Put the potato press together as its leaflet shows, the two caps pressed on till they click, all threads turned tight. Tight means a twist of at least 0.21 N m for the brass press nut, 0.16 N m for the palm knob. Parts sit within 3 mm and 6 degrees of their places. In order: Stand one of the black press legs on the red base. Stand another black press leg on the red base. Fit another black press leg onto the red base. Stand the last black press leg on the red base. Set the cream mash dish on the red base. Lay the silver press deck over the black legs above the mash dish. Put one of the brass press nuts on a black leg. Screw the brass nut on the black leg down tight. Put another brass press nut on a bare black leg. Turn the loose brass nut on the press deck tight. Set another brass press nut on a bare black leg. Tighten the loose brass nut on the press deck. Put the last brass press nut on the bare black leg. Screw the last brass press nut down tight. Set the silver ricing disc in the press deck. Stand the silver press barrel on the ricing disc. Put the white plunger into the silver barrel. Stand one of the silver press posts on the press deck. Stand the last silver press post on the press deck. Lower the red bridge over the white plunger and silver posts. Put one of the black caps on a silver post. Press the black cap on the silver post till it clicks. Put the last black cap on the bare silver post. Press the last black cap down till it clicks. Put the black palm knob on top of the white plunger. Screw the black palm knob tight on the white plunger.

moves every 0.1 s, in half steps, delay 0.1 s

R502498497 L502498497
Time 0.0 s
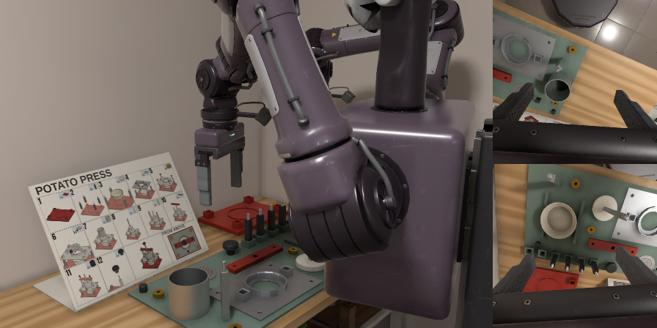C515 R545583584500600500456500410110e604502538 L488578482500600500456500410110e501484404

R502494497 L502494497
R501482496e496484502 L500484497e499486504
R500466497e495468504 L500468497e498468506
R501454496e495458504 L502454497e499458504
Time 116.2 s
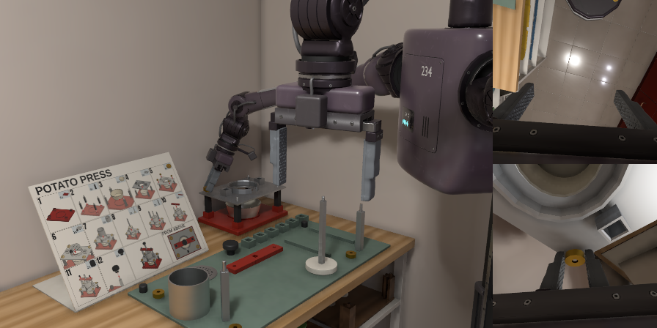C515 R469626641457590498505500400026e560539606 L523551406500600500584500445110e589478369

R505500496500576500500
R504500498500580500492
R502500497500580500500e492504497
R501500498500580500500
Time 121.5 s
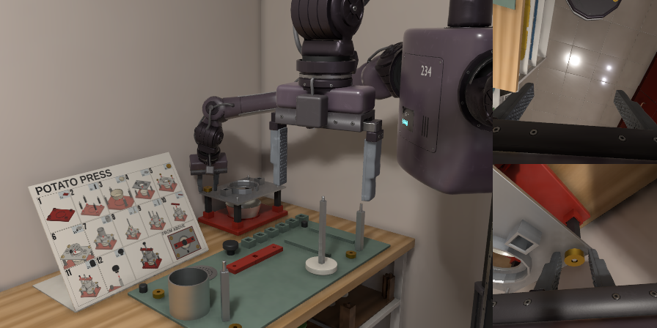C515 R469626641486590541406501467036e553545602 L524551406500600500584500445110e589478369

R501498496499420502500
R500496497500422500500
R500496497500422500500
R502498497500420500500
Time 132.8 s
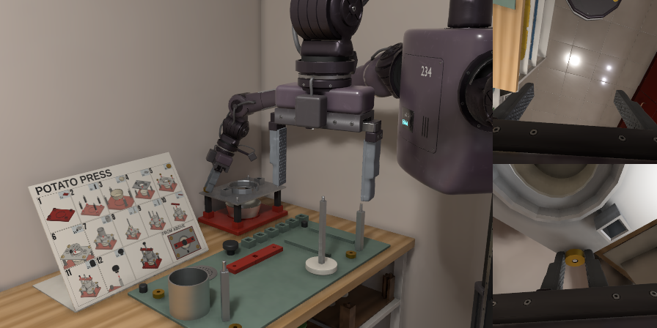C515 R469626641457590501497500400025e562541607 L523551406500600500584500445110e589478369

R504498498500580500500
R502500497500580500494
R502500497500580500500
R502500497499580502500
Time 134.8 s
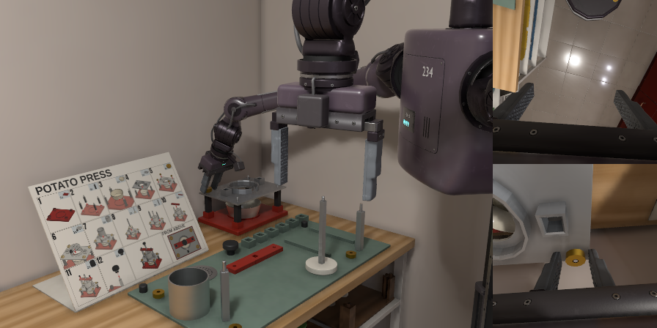C515 R469626641465590524445501416036e564540608 L523551406500600500584500445110e589478369

R503496500500422500500
R501496498500422500500
R502500497500422500484
R502498497499444502500
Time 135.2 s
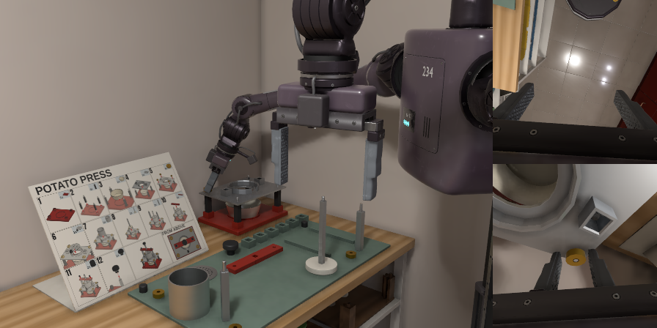C515 R469626641457591499501500400036e559541606 L524551406500600500584500445110e589478369

hold
R505498496503520500500
R505500496503558500500e546492521
R504500498500554500500
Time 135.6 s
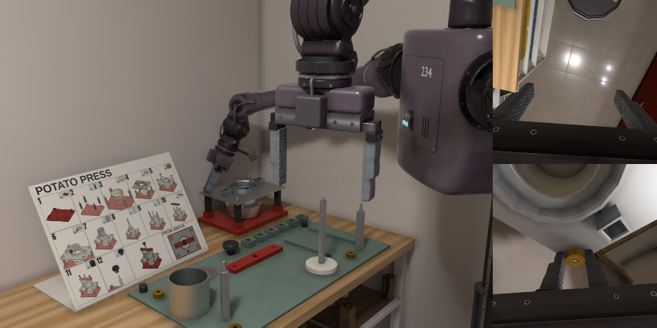C515 R469626641457590498506501400026e562540607 L523551406500600500584500445110e589478369

R504498498499526502492
hold
hold
R502500497500520500500
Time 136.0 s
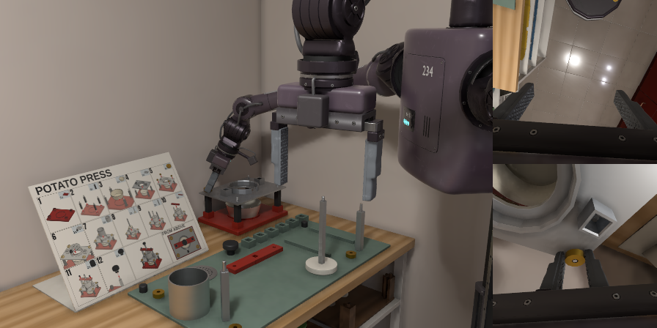C515 R469626641457590506487500401026e564540608 L523551406500600500584500445110e589478369

R502500497500542500500
R504500498500550500500
R504500498498550499500
R504500498500548500500
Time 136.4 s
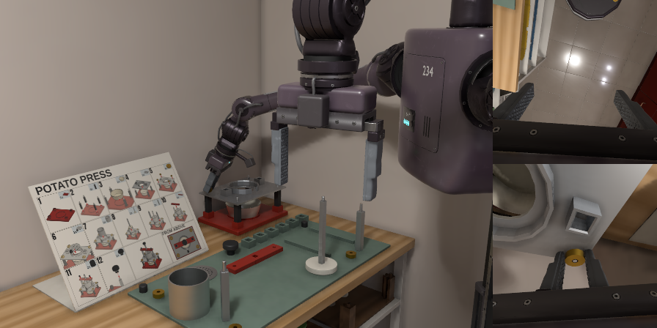C515 R469626641462590520454500411026e564540608 L523551406500600500584500445110e589478369

R502500497500548500500
R502500497500550500500
R504500498500550500500
R503500500500548500500
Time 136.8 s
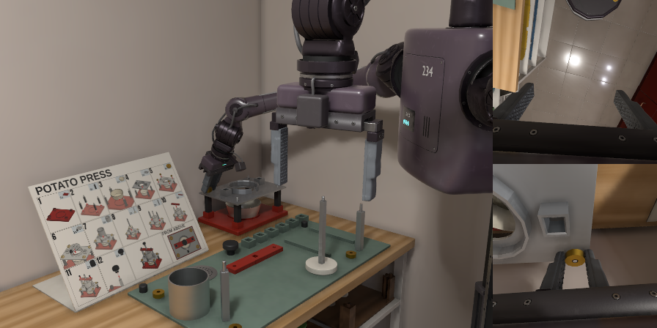C515 R469626641470590532428500430026e560544606 L524551406500600500584500445110e589477369

R503500500498548499504
R503500500500550500500e451514472
R503500500500552500500
R503500500500552500500
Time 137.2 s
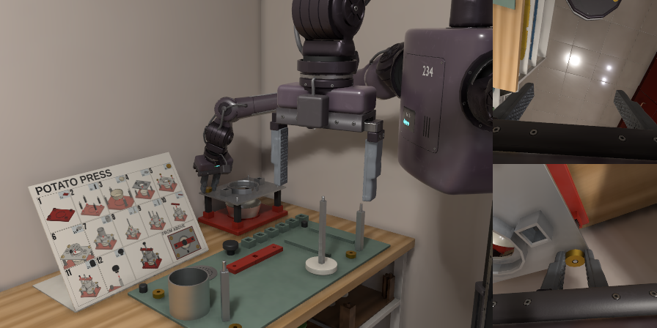C515 R469626641483590540408501460025e552547600 L523551406500600500584500445110e589478369

R503500500499550502500
R503498500500500500500
hold
hold
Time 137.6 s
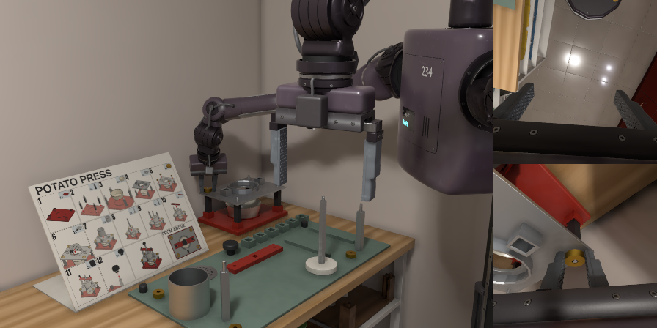C515 R469627641490590543403501474026e549547599 L523551406500600500584500445110e589478369

hold
hold
R502498497500500500516
hold
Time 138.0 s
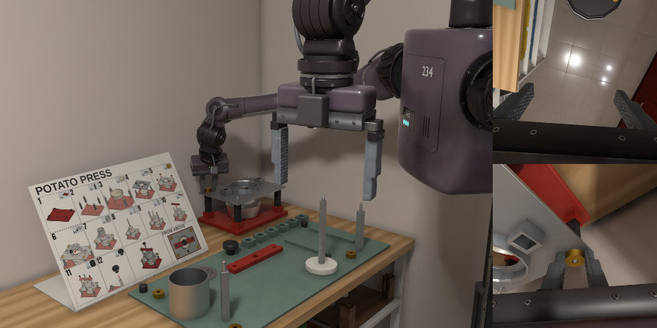C515 R469627641489590542404501473025e549547598 L523551406500600500584500445110e589478369

hold
hold
hold
hold
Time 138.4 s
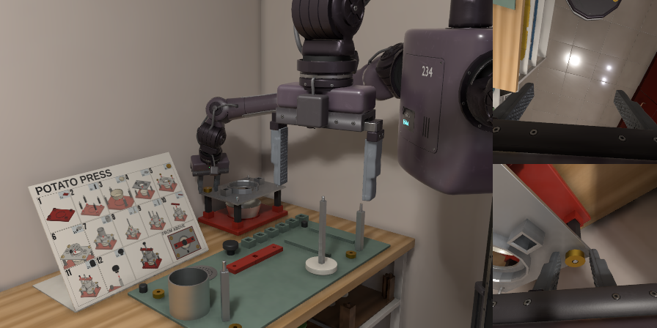C515 R469627641489590542404501473041e549548598 L523551406500600500584500445110e589478369

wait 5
R501496498
hold
hold
R504496495
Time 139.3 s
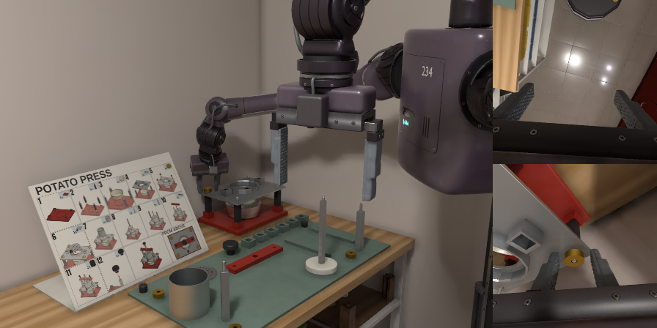C515 R468627641489590542404501473041e549547598 L523551406500600500584500445110e589478369

R506484492
R508472486
R514462471498494499500
R520460455496486495500
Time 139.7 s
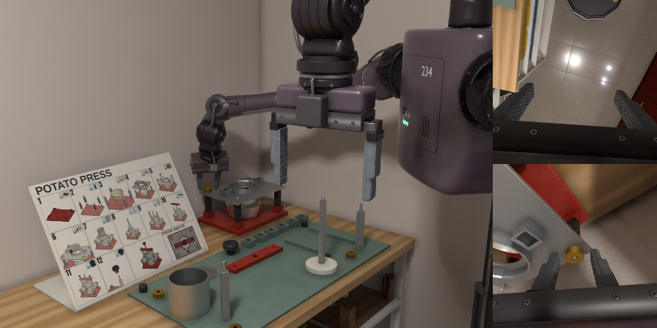C515 R469623639489590542404501473041e551546600 L523551406500600500584500445110e589478369

R528468434494472491500
R532480415491458486500
R530490401489448485500
R523496390488444486500
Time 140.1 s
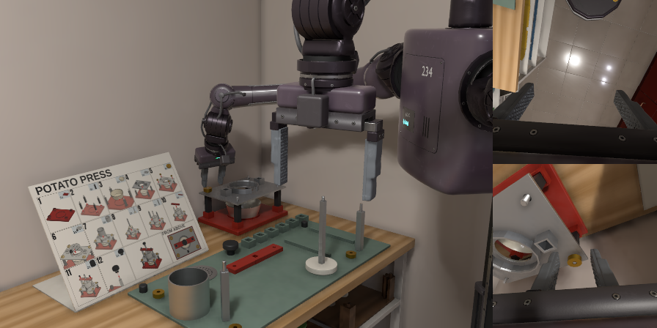C515 R475617623487593534414506450041e558543605 L524551406500600500584500445110e589478369

R513500386488444486500
R503502384488442489500e486496495
R494502382489442492500e480492493
R489502386487442493500e474496488
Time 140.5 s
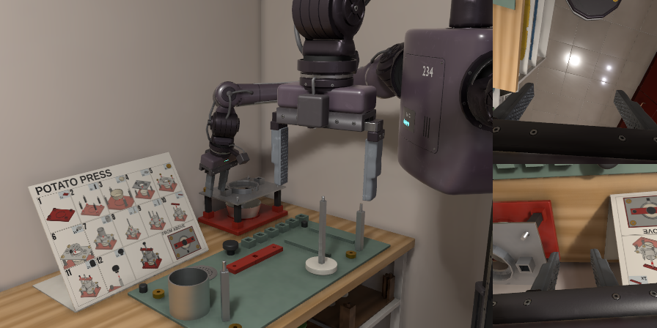C515 R476618599484597520444507417041e557542605 L523551406500600500584500445110e589478369

R484504385489440495500e467500484
R482504388490440497500e464500481
R477506389490442500500
R473508391490442503500
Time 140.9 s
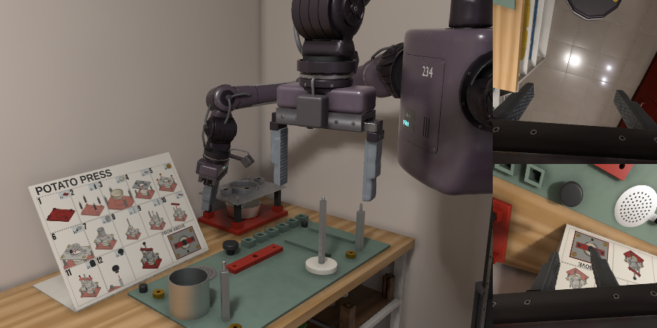C515 R472619574481598504486501401041e550542601 L523551406500600500584500445110e589478369

R469512393491442506500
R465514395491442509500
R461520397491442509500
R459524399492442511500
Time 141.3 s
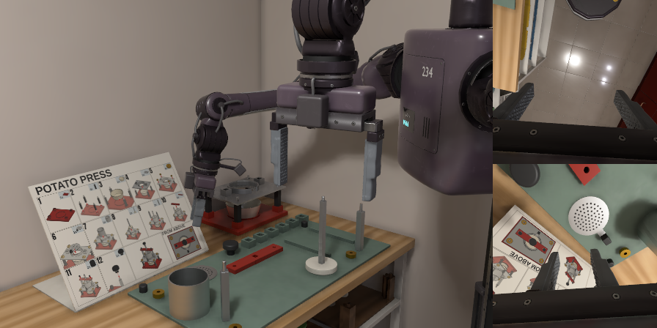C515 R465622551479597488530495405041e542547593 L523551406500600500584500445110e589478369

R456530404492444514500
R457538410494444515500
R464548424494448518500
R471554442494454518500
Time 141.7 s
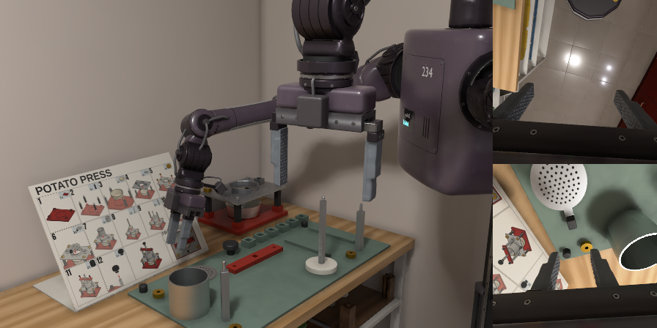C515 R454630530478594474568495427041e534553582 L523551406500600500584500445110e589478369

R485550467495466514500
R493540485497476510500
R500522497498486506500
hold
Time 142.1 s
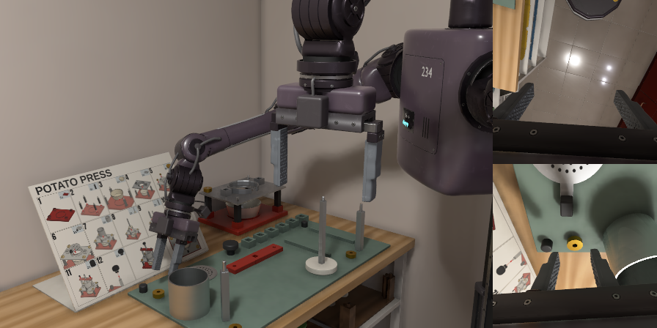C515 R451640523477591466583500445041e532556578 L523551406500600500584500445110e589478369

hold
hold
hold
hold
R502500501
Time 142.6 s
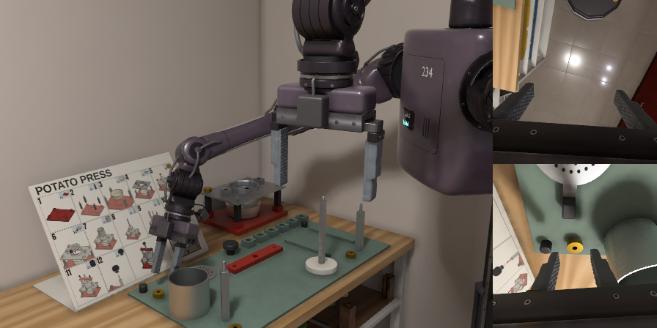C515 R451640523477591465584500445041e532556578 L523551406500600500584500445110e589478369

hold
R503500502
hold
hold
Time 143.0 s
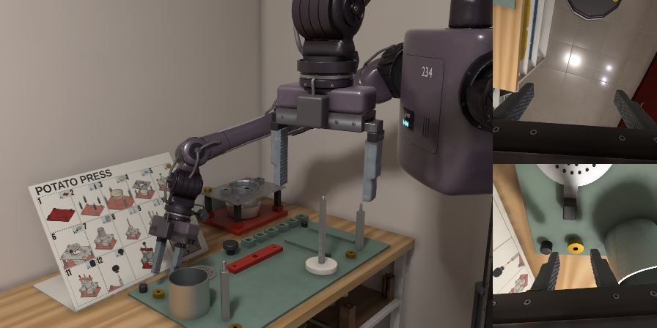C515 R451641524477591465584500445041e532556578 L523551406500600500584500445110e589478369

hold
R499508494
R497520488
R495530484
R492532484
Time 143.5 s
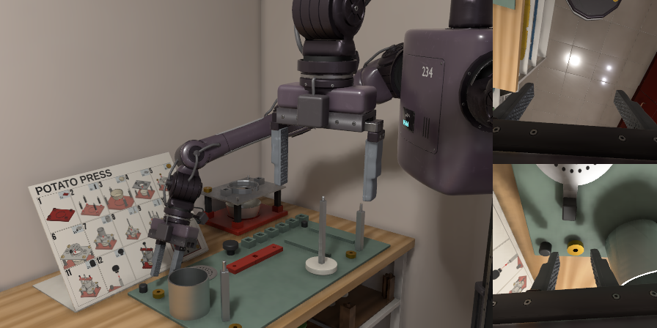C515 R450644522477591465584500445041e531558574 L523551406500600500584500445110e589478369

R493530485
R497524490
R501512496499502502500
hold
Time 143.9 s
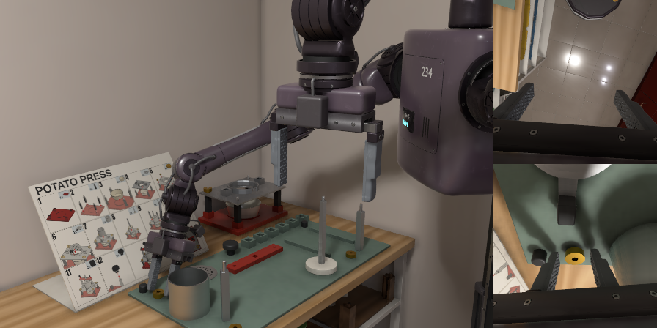C515 R448650519477591465584500445041e529560570 L523551406500600500584500445110e589478369

R503496502500500500500
R503498502500500500460
R502498501500500500460
R502498501500500500460
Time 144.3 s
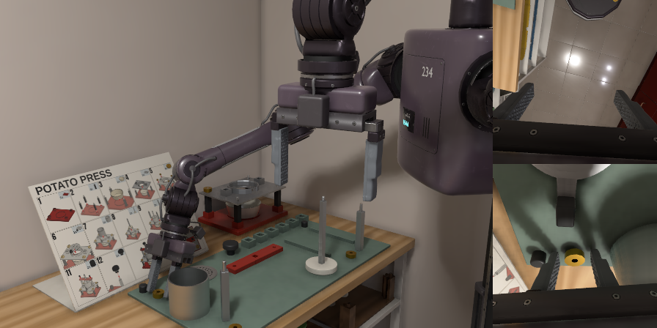C515 R448650519476591465583500445041e529560570 L524551406500600500584500445110e589478369

hold
R503498500
R503498500500500500473
hold
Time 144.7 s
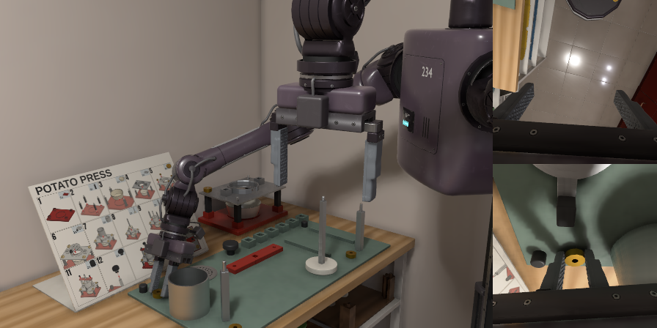C515 R448650519477591465583500445026e529560570 L523551406500600500584500445110e589478369

hold
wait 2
R503482502
R503466502
R506450509500504500500
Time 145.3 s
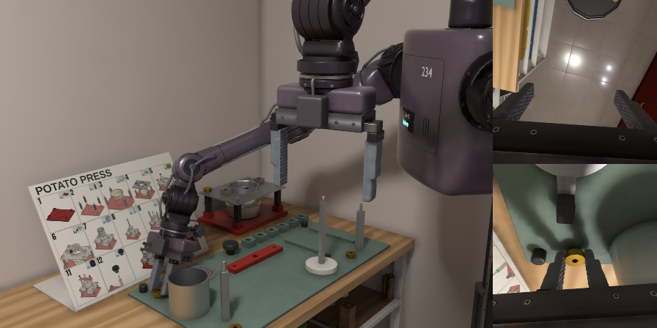C515 R448647519476591465583500445026e530559572 L523551406500600500584500445110e589478369

R510440517501508498500
R513430537501514498500
R520426554502518497500
R527432572501520496500
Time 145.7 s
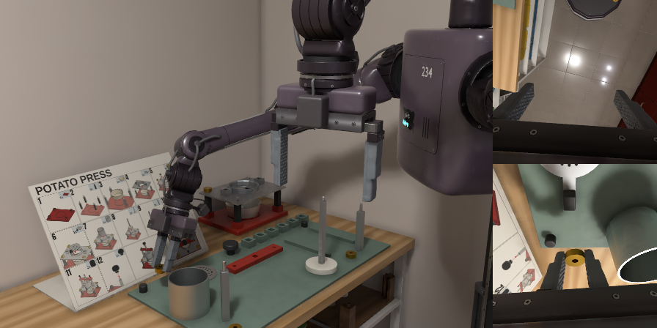C515 R451633527474591469578500437026e534554582 L523551406500600500584500445110e589478369

R531440584501522496500
R535450592502522497500
R535456595502520497500
R536464597502520497500
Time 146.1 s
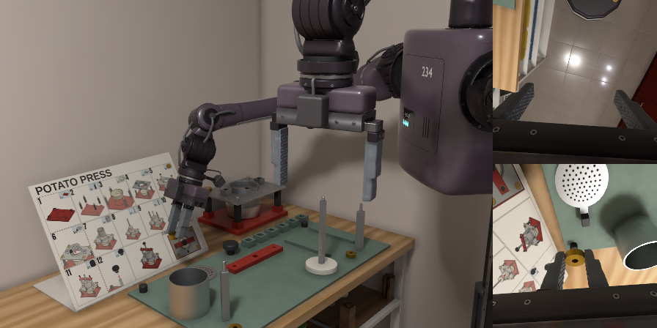C515 R458621547472592474566499425026e544548595 L523551406500600500584500445110e589478369

R534468599501522498500e549466545
R536474600501522498500e551464542
R538476601501522498500
R538480601501522498500
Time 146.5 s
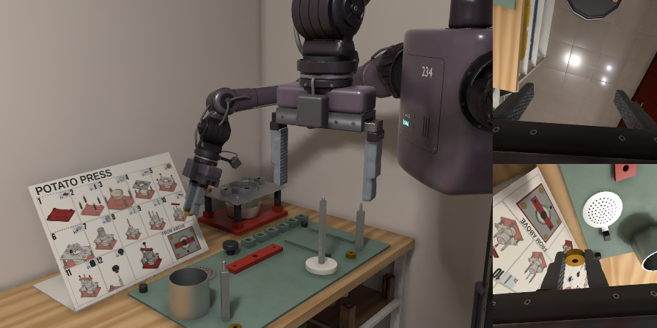C515 R465615569469593480553499415026e556540605 L523551406500600500584500445110e589478369

R537482603503522500500
R537486603503522500500
R538488601502522501500
R538492601500522500500
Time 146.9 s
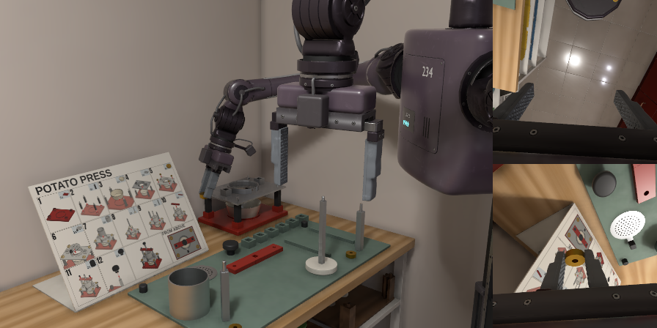C515 R473613592467593487538500407026e568533610 L523551406500600500584500445110e589478369

R538494604500522500500
R537494603502522501500
R539496603503522502500
R539498603500522503500
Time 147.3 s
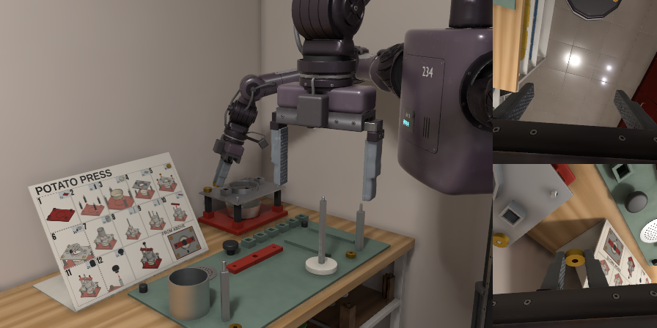C515 R480612615465593493522501402026e577526613 L523551406500600500584500445110e589478369

R538500601500522503500
R538502601500522503500
R538500601500522503500
R539502603500522503500
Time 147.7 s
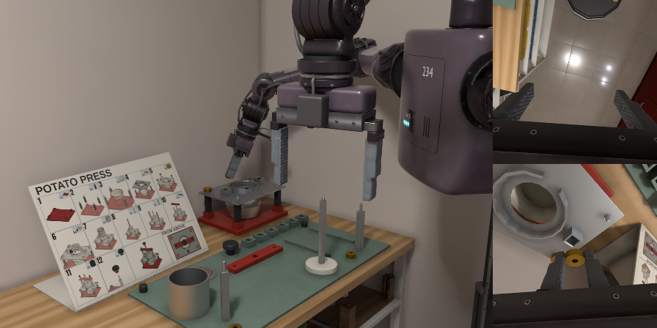C515 R488613638462593499505501400026e581522613 L523551406500600500584500445110e589478369

R537502603502522504500
R538504601502522504500
R537506599499522504500
R535508592499520504500
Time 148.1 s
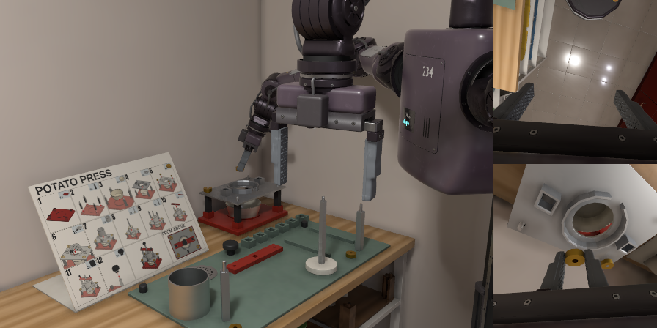C515 R496614661460591505488500401026e580523613 L523551406500600500584500445110e589478369

R533510581500518503500
R524512559500514503500
R516512536500510503500
R510508517
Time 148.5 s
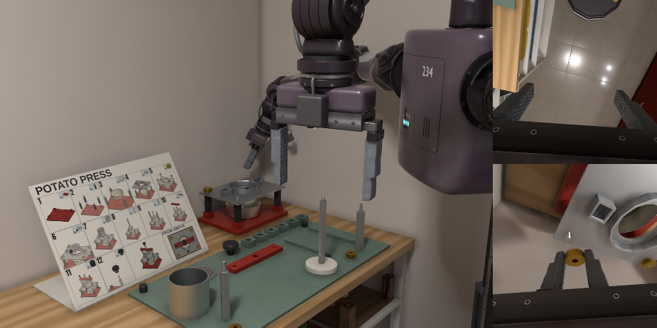C515 R501617675459591509478500403026e576529612 L523551406500600500584500445110e589478369

hold
hold
hold
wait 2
R504496495
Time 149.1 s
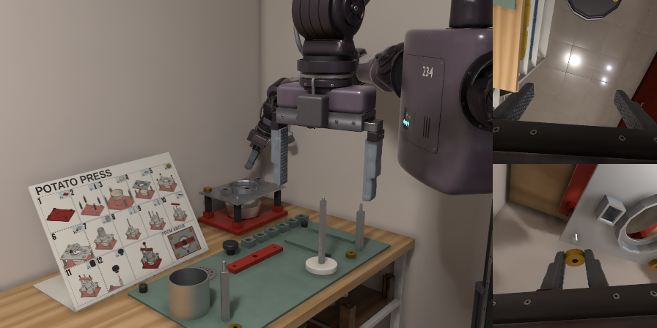C515 R501618676459591510477500403026e575529612 L523551406500600500584500445110e589478369

R502496494
R504496495
hold
hold
hold
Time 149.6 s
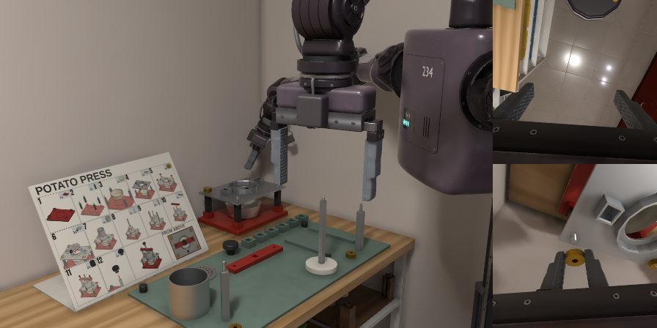C515 R501618675459591510477500403026e576529612 L523551406500600500584500445110e589478369

R502500497
R502504497
R502508497
R505508496
R504508498500500503500
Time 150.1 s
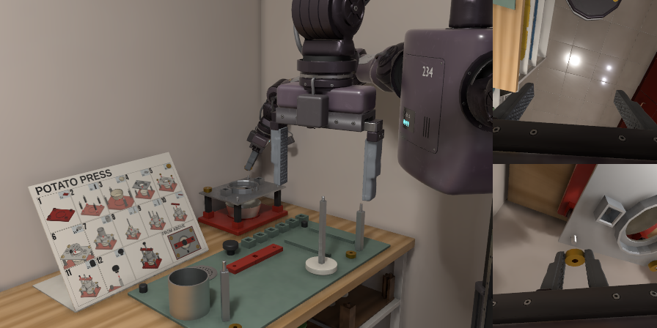C515 R501619675459591509477500403026e575530612 L523551406500600500584500445110e589478369

R504508498
R502508497
R502508497
R502508497502500501500
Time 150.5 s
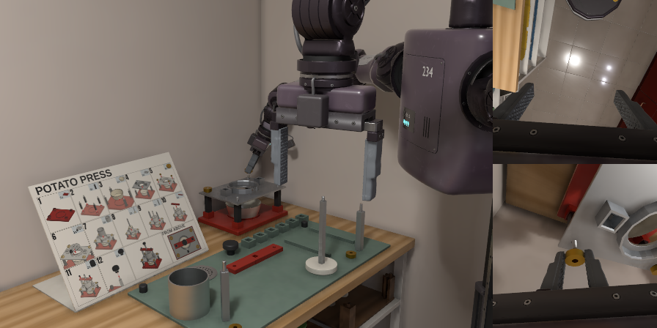C515 R501622676458590509477500403026e575531612 L523551406500600500584500445110e589478369

R502508497
R504508498
R504508498
R504508495
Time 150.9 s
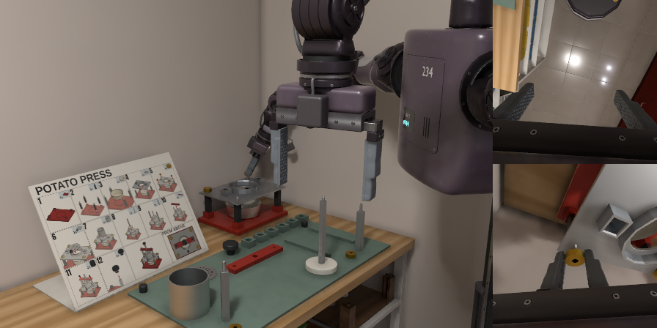C515 R501624676457590510477500403026e574532612 L523551406500600500584500445110e589478369

R504508495
hold
R504502498
hold
